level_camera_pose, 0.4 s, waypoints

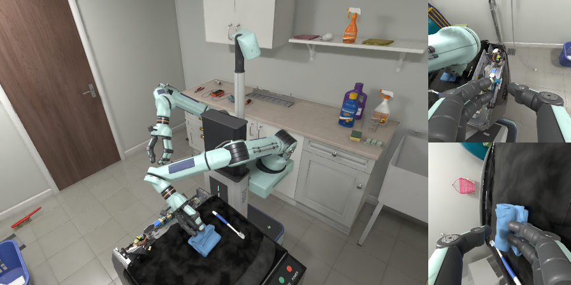R -117 832 646, 62 61 -50, -46 79 40, 30, tips 0 -27 176, 15 26 178, -15 26 178. L -316 680 937, -17 79 -59, -88 15 44, 30, tips 0 27 176, 15 -25 178, -15 -26 178. Camera 1869, -3 54 84, 100 6 0
R471708412562561450454579540030t500500500i500500500m500500500 L421670484483579441412515544030t500500500i500500500m500500500

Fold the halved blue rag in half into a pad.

R470708412562561450454579540030 Lt500500501m500501501
